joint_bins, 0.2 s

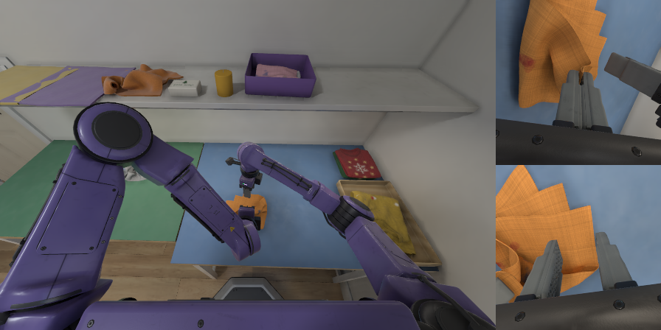R joints 56 13 117 86 -77 -129 -143, 491 -6 62, -3 1 -100, 94 -33 -3, 40. L joints 118 -2 49 129 -108 -81 74, 387 0 74, 67 -6 -74, 74 -6 67, 3. Torso joints 709. Base. Head 0 50. Camera 127 0 661, 64 0 -77, 0 -100 0

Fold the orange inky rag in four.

123 123 127 124 118 134 124 107 129 129 128 128 128 128 128 16 127 128 128 128 128 128
